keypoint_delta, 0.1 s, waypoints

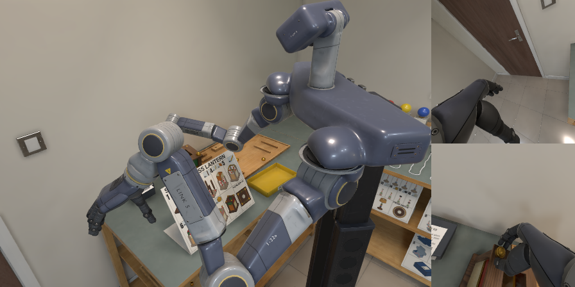R -285 754 1262, 1 100 0, -45 1 89, 27, tips 15 26 125, 24 68 126, 6 67 125, -10 43 56, -22 42 51. L -225 458 466, 0 100 0, 100 0 6, 96, tips 15 12 123, 21 -106 124, 4 -106 125, -13 -107 122, -28 -104 102. Base. Camera 963, -2 49 87, 100 4 0

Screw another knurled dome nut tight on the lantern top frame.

R500499500512500503487500498t500499500i500500500m500500500r500500500l500500500 L500500500500500500500499500 B500500500
